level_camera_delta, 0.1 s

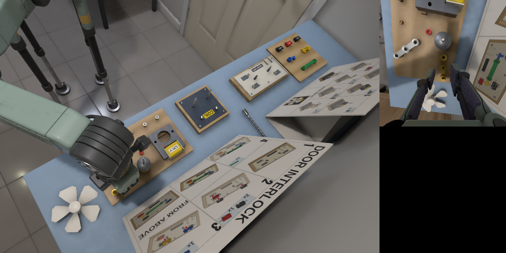R -76 574 111, 0 100 0, 73 0 -68, 34. Camera 642, 14 90 42, 99 -16 0

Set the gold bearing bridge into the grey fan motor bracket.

R499504499
